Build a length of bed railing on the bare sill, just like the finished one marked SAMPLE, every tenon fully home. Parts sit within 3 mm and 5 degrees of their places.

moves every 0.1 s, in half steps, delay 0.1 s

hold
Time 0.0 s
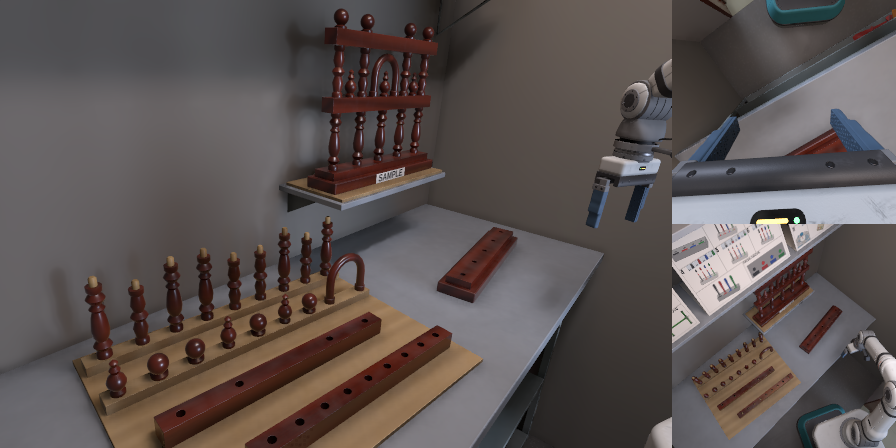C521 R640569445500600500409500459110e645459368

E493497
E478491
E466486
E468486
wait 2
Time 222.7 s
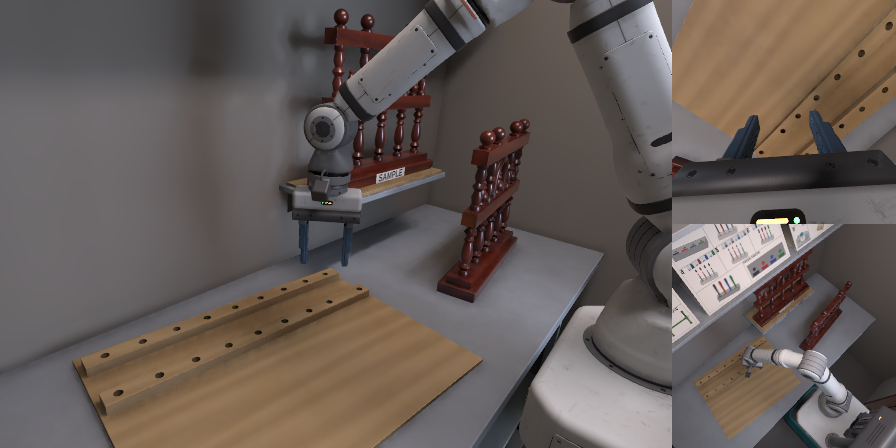C521 R498584416500600500400500503059e567468391

hold
hold
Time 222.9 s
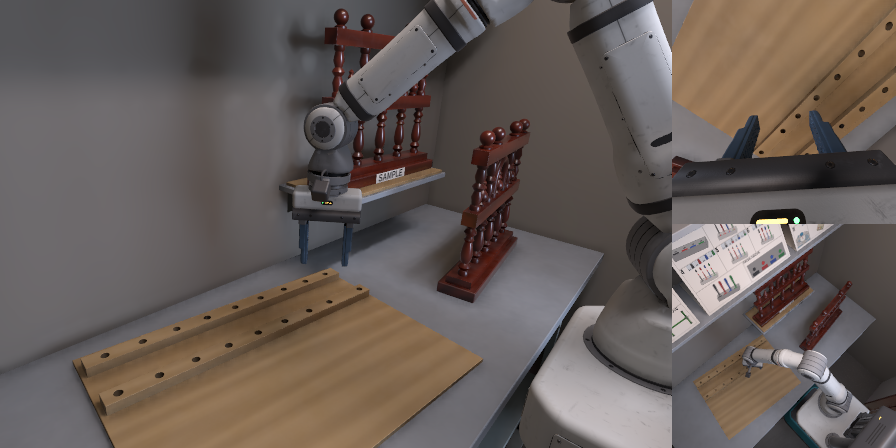C521 R498584416500600500400500503059e567468391

done
